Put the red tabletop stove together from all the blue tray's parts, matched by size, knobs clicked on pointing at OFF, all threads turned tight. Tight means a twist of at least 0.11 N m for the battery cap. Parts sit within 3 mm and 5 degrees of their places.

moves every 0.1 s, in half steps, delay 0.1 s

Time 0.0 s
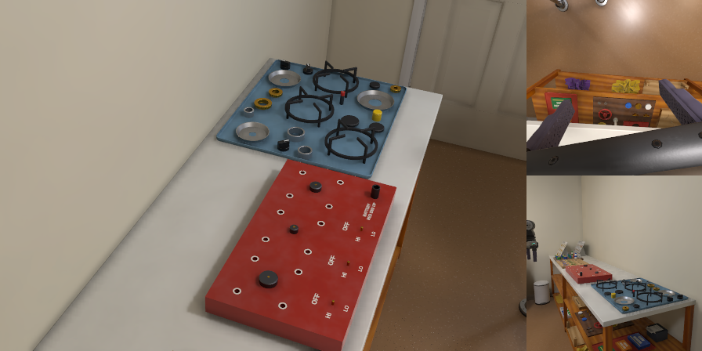C539 R682731581500600501494501400110e757691535

hold
B503499498
B511498494
B523495487
B535492480
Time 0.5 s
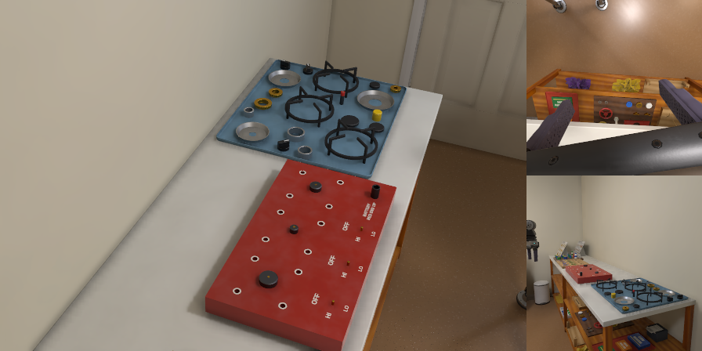C539 R678731583500600501492501400110e752691537

B546489474
B555488469
B562486465
B567485462
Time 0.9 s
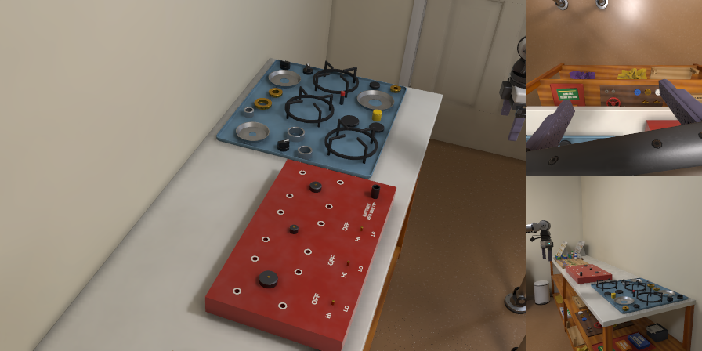C539 R655731601500600501484501401110e726691548

B569483461
B569483461
B567484462
B564485464
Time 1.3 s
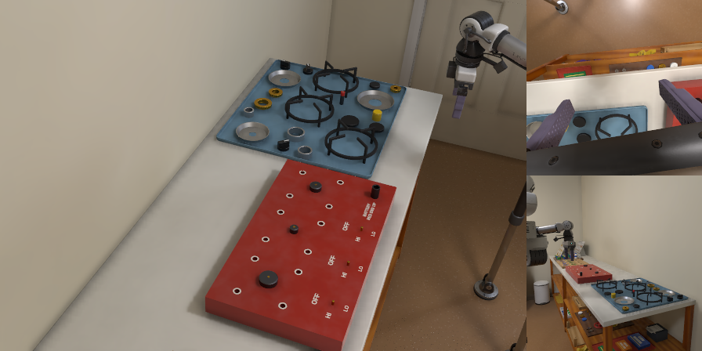C539 R627731627500600500473500404110e692691566

B558486467
B550488472
B540491477
B529494483
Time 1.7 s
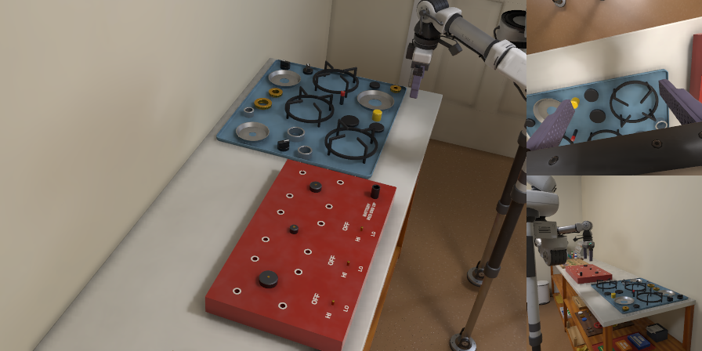C539 R608731648500600500465500406110e667691583

B517497490
hold
hold
hold
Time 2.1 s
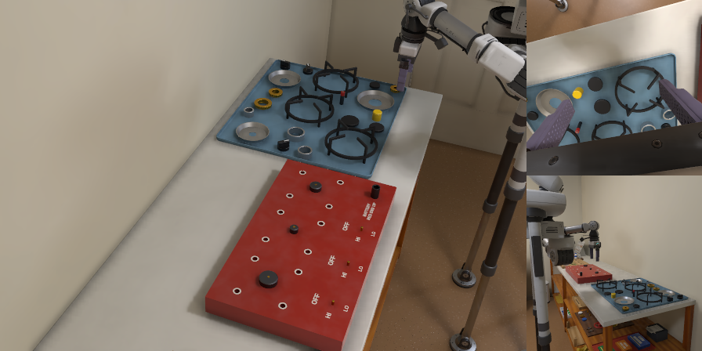C539 R604731652500600500464500407110e663691586

hold
hold
hold
hold
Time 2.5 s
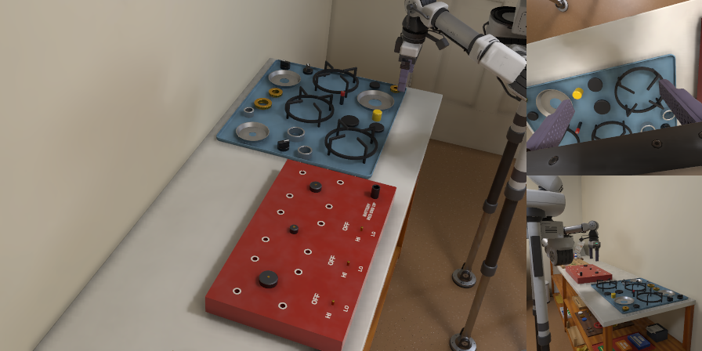C539 R604731652500600501464501407110e663691586

R480504501502496500500
R457508500504490499460
R428522500508480498460
R408536501512474497460
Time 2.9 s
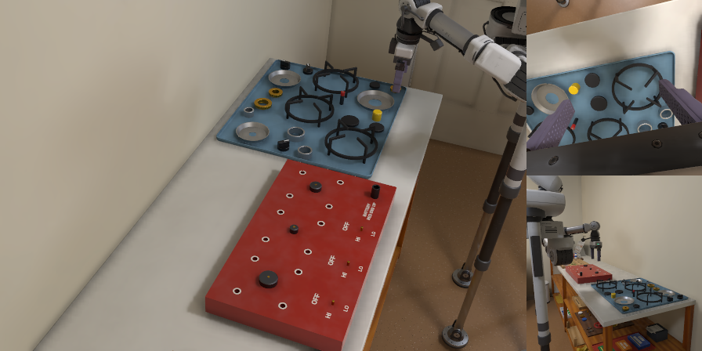C539 R597733652501600503470503405110e658692587

R394546502514470497500
R390550503514466497460
R390552503516464498460e440532516
R389554501516462500460e444534517
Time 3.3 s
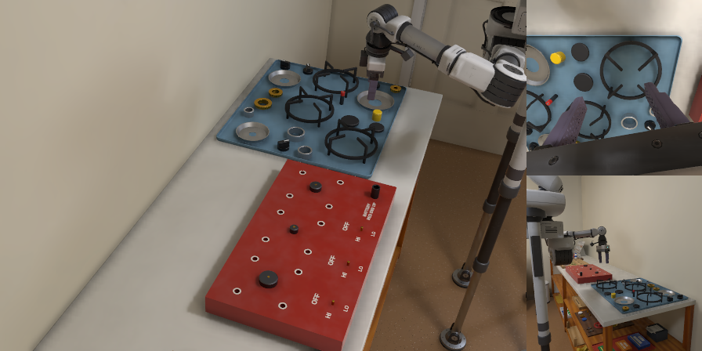C539 R576743653502599513492514401070e645698590

R387554502517462502460e447536519
R388554504517462504460
R387552502517460504460
R387552502517460504468
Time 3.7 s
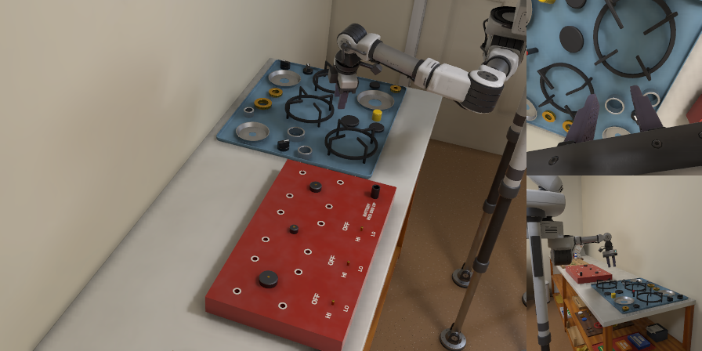C539 R553754653496597525518525405027e634706594

R387554500516462507500
R385554502516462508500
R385554500514462509500
R385552500514464509500
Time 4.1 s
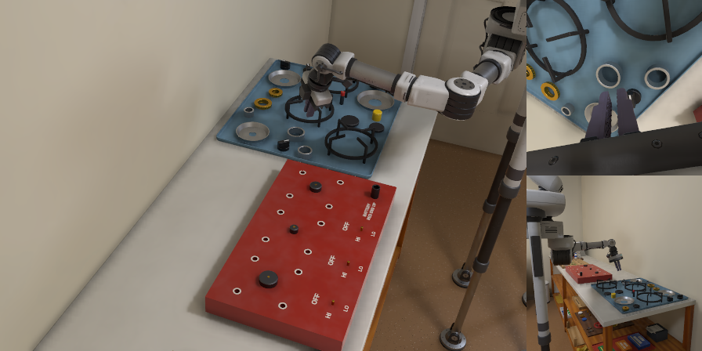C539 R531765652485593533540536416009e623714600

R389550499512468509500
R397546500512470507500
R419536498508478506500
R444526499505486505500
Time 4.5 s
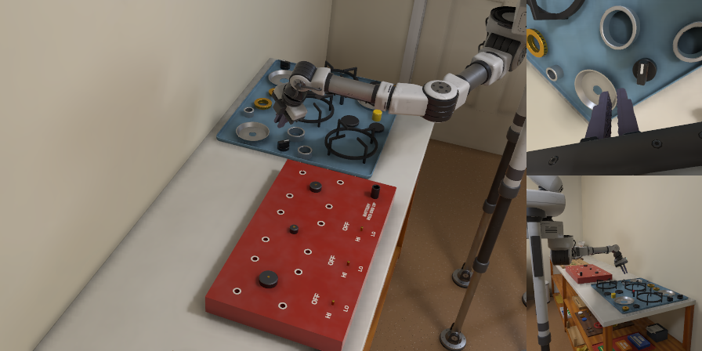C539 R511774652475590536554544428009e614721609

R471512499501492504500
hold
hold
hold
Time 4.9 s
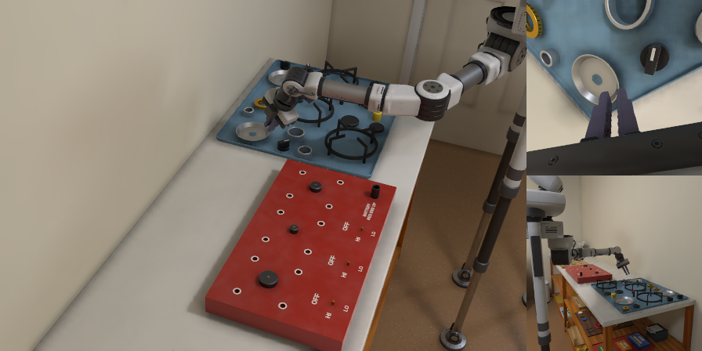C539 R508776652472589535556545430009e612722611

hold
R493522504
R488544509
R481562517
R480558519
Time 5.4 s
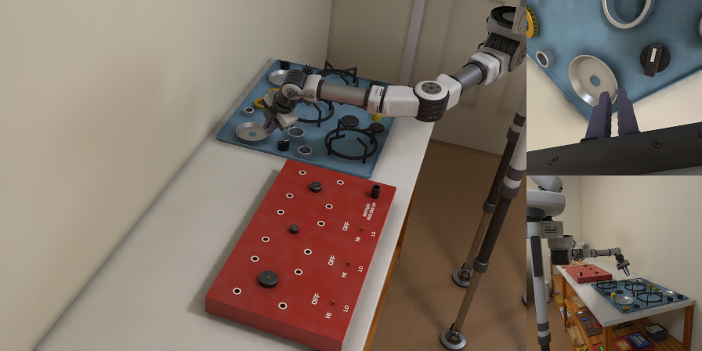C539 R506781653472589535556545430009e610726614

R486548518
R491532512
R495516505
R499506502
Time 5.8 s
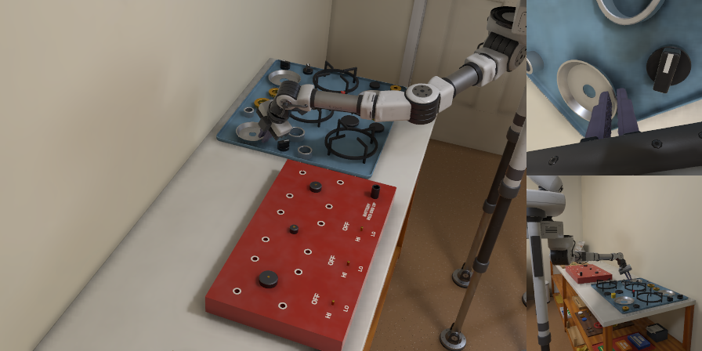C539 R503790656472589535556545430009e608729618

hold
R500500500502500500491
hold
hold
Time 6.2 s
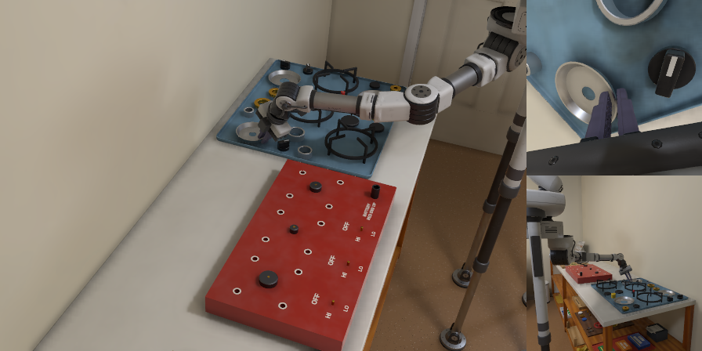C539 R503790656472589536556545430009e608729618

hold
hold
hold
R500496498
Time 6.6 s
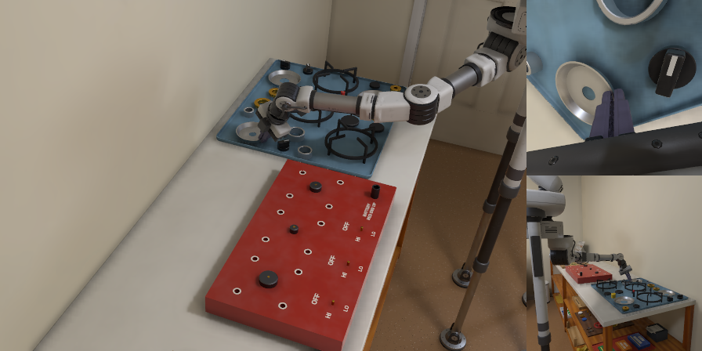C539 R503790656472589536556545430002e608729618

R501480498498498500500
R502460491500494500500
R506448472500486500500
R512446448500480500500
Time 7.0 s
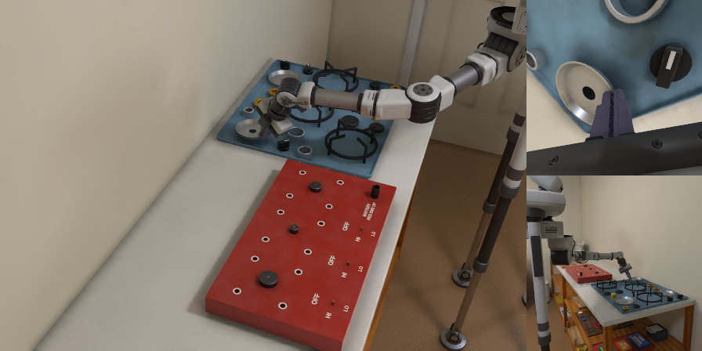C539 R504784654471589534559545433002e609726615

R518450420500470500500
R524458400500464500500
R527470389500460500500
R527478389500460500500
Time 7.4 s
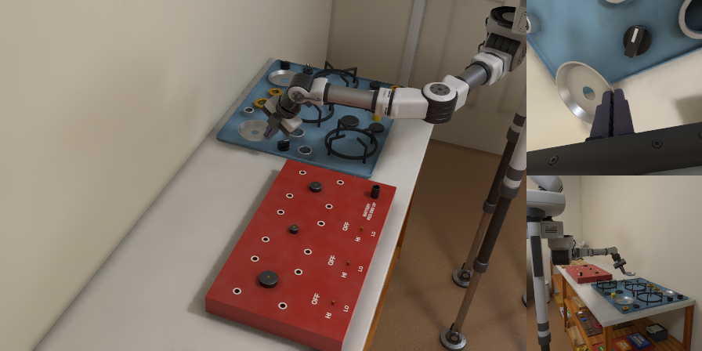C539 R508775636463589526573545448002e619721605

R527482389500460500500
R526486391500460500500
R526488393500460500500
R525490396500458500500
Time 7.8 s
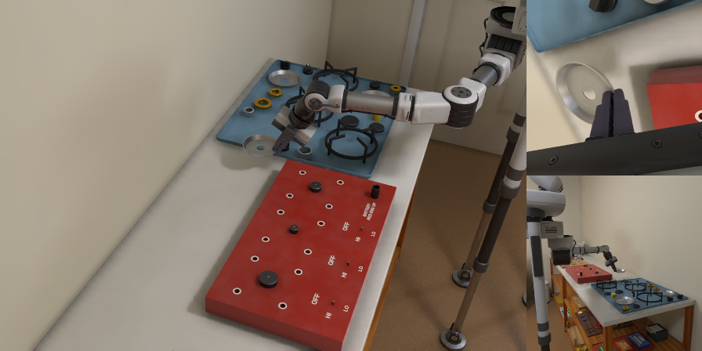C539 R514772614458589515584545470002e629717597

R527490395500458500500
R527490395500460500500
R526488393500460500500
R526490393500460500500
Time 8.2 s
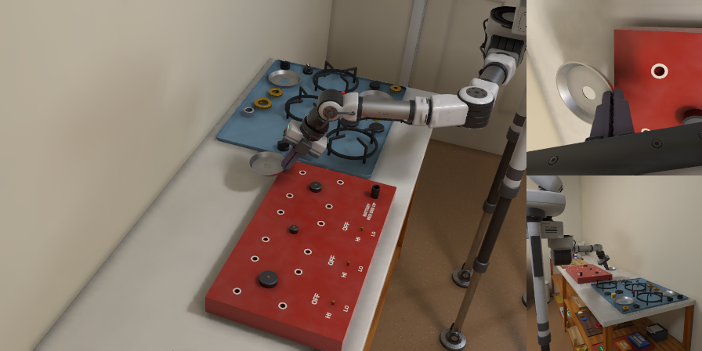C539 R520770593455589503589545495002e636715592

R528490391500458500500
R530490390498458500500
R531490386498460500500
R532494384500460500500
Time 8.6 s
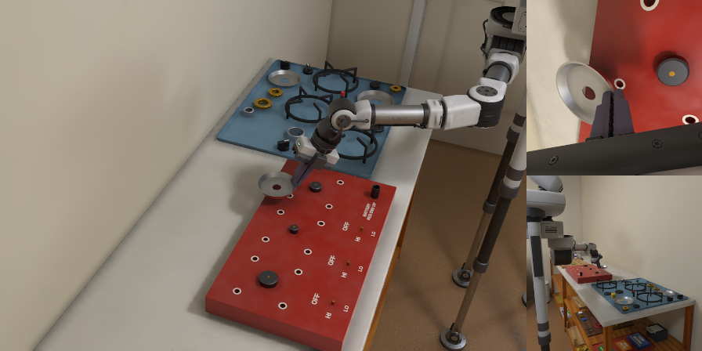C539 R526768571456589489587545520002e640712590

R531496386500462500500
R527500397500466500500
R520506421498476500500
R514512447498484500500
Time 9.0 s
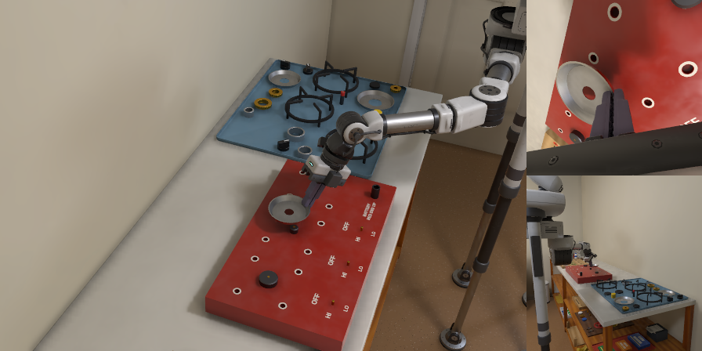C539 R532768550460589480580545540002e641712590

R507510476
hold
R500500500
hold
hold
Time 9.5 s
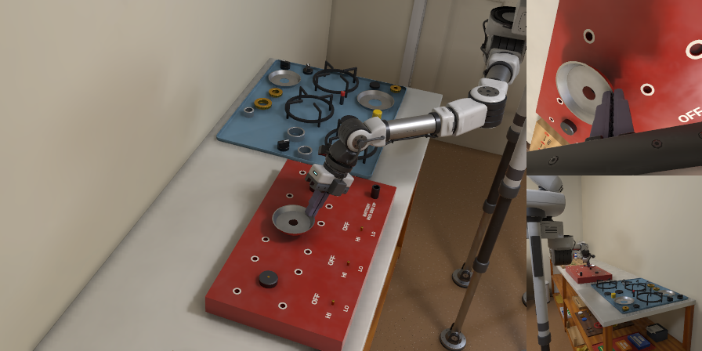C539 R533770547460589478579545542002e641713590

R500502500500500502500
R502506500
R504510499
R504510499500500502500
R504510499
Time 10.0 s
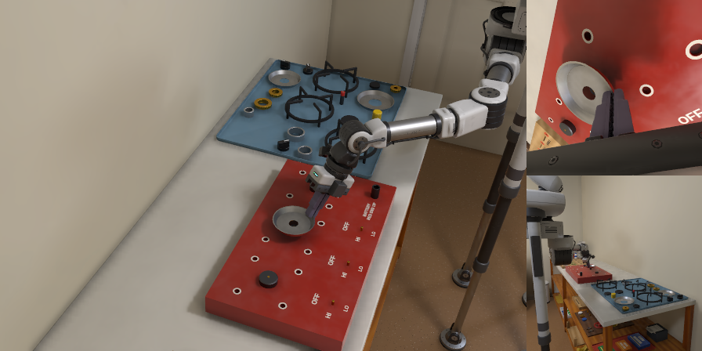C539 R533771547460589478578546542002e642714589

R502510500
R502510500
R500510500
R500510500
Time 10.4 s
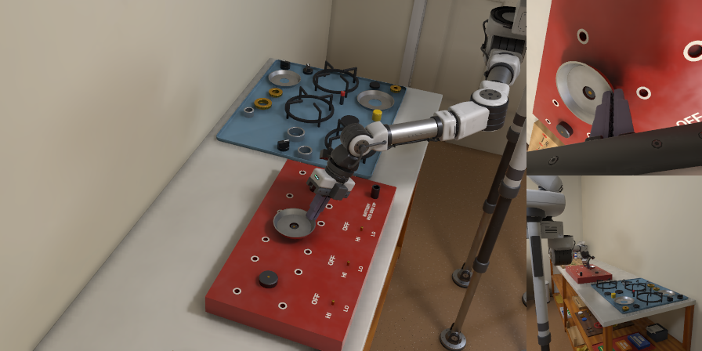C539 R533773547459589478578546542002e642715589

R500510500
R500510500
R500510500
R500510500
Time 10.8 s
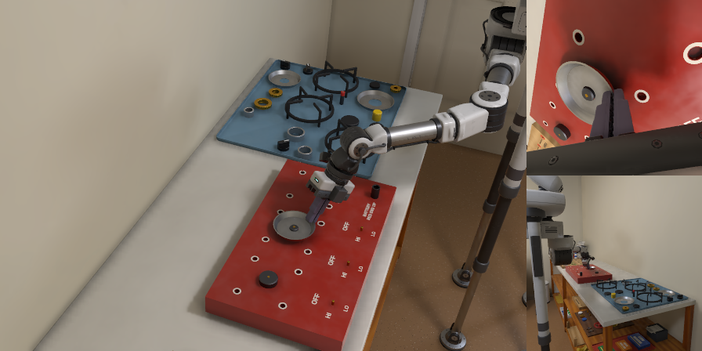C539 R533775547459589478578546542002e642716589

R500510500
R500506498
hold
R500502500
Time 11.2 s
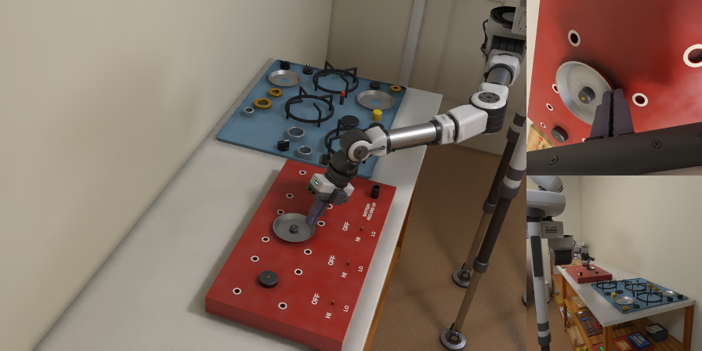C539 R533777547459589478578546542002e642716589

hold
hold
R500502500500500500510
R500502500500500500507
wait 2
R505492503
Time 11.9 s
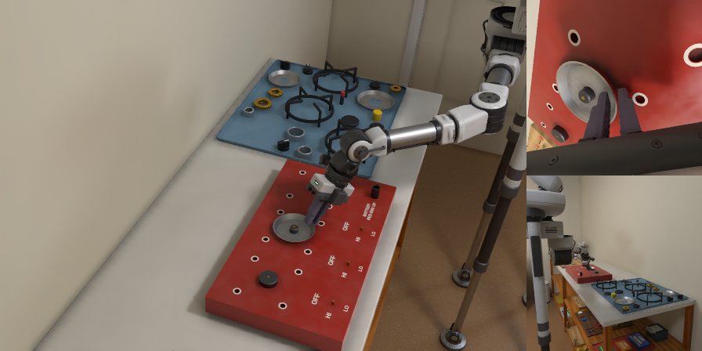C539 R533777547459589478578546542009e642716589

R512472509500502500500
R521454526500506500500
R525446552500512500500
R525450578500516500500
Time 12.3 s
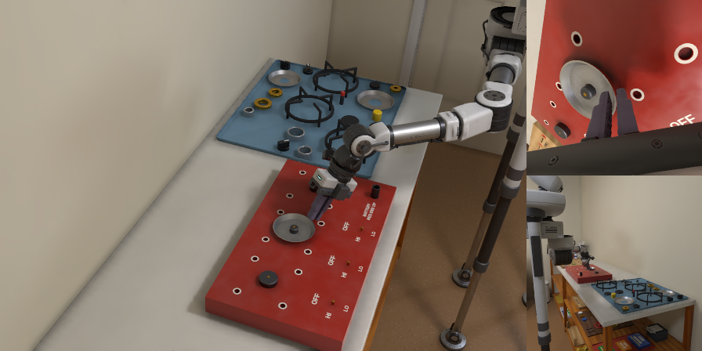C539 R536771550458589479579547540009e648712587

R520460600500520500500
R514472614500522498500
R510484621501524498500
R505492624501524498500
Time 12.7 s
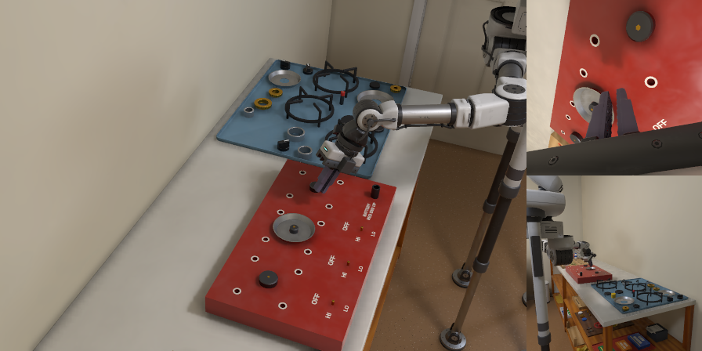C539 R540763570456588484584547529009e655706585

R503500625502524500500
R501502625500526500500
R501502625500526500500
R501504625500526500500e482506504
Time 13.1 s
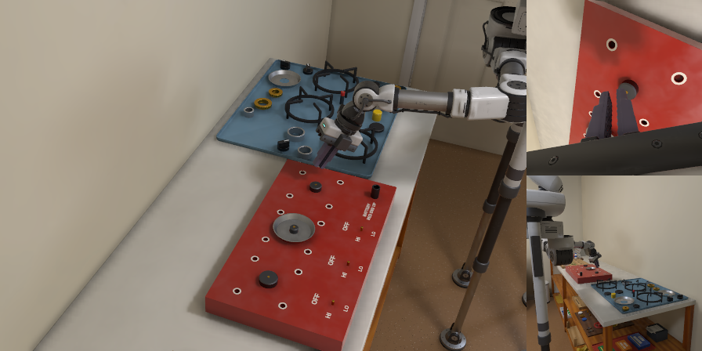C539 R540763595454589492587546514009e655705585

R500504623502526500500e477510506
R500506623502528500500e471504509
R500504623502528500500e464500513
R500506623500528500500
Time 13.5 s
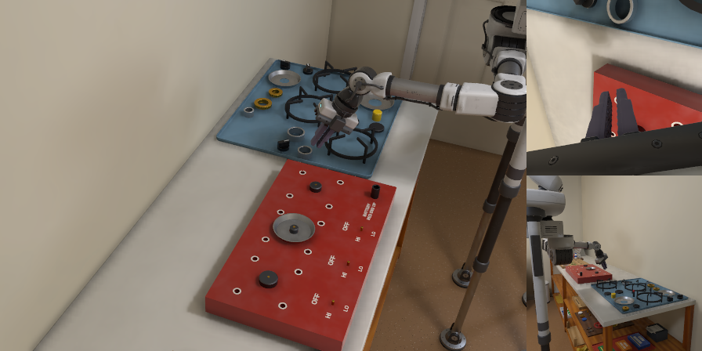C539 R539764620454589501589546498009e649705587

R500502623500528500500
R500506623500528498500
R500504623500528498500
R502504623500526500500
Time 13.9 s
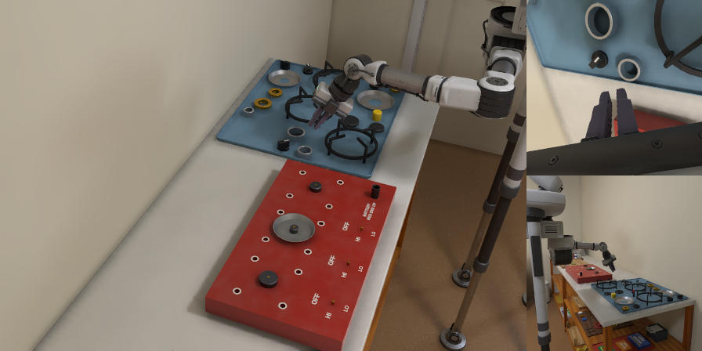C539 R539764645455589509587546481009e639705591

R502504623502528500500
R502504623502528500500
R500504623500528500500
R502504623500526500500
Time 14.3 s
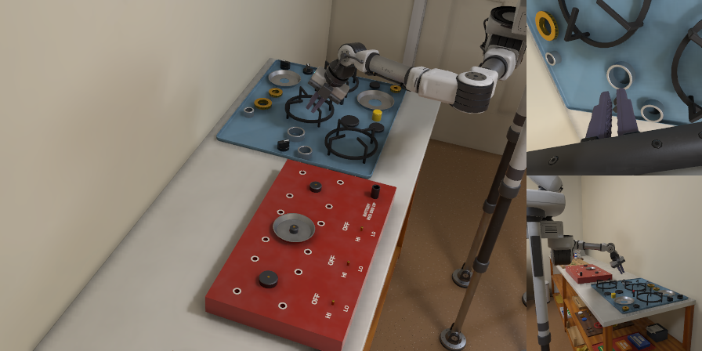C539 R539765669458589518582545465009e627706598

R502504623500526500500
R502504621500526500500
R500506621500526500500
R500510621500524500500
